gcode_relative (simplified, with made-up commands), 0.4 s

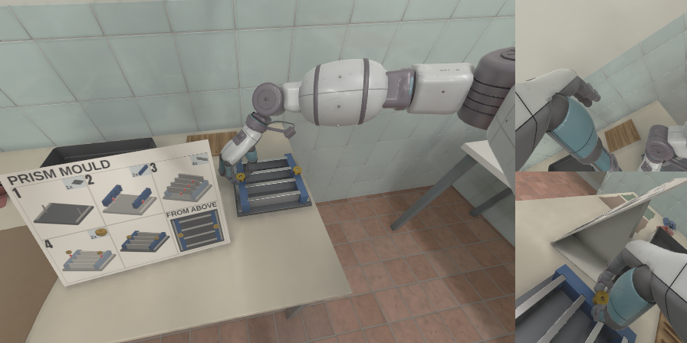R 623 -45 76, -1 -1 -100, -27 96 -1, 18, tips 19 37 153, 31 76 154, 6 74 154. L 665 -73 588, 0 0 -100, -100 0 0, 119, tips 22 14 152, 30 -130 154, 6 -130 154. Base. Head -11 49. Camera 204 -16 575, 65 -13 -75, -20 -98 0

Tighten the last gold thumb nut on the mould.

T1 G91 G1 X0.4 Y1.1 Z-0.1 A0.0 B0.0 C-25.0 S3.0
T1 M100 (thumb) 2.1 1.0 -0.1
